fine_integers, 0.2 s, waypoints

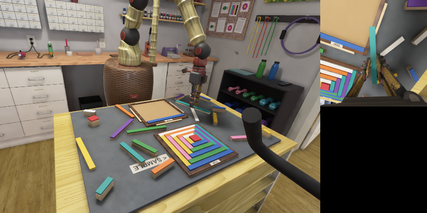R 540 255 950, 2 1 -100, -54 84 0, 18. Base. Camera 1253 -233 1322, -83 34 -44, 34 94 9
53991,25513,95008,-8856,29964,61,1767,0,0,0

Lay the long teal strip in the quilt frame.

43261,18095,92316,-3029,31265,17,1302,31,-75,0
